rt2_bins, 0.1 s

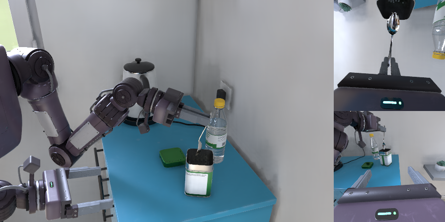R 414 88 131, 61 78 -17, 79 -62 0, 106. L 567 323 234, 95 23 -23, -23 97 0, 8. Camera 792 -300 614, -41 77 -48, 88 48 1

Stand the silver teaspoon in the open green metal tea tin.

0 128 128 128 128 128 128 10 129 128 117 127 133 128 255
